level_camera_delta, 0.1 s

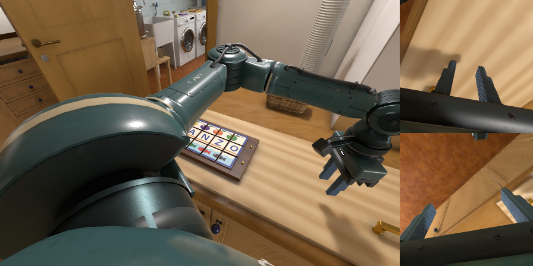R 371 145 -200, 0 100 0, -50 0 86, 110. L 315 375 243, -1 100 0, 14 0 99, 34. Base. Head 60 41. Camera 1368, 0 66 75, 100 0 0

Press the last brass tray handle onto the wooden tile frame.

R500500500 L551500465499515499500 E499500
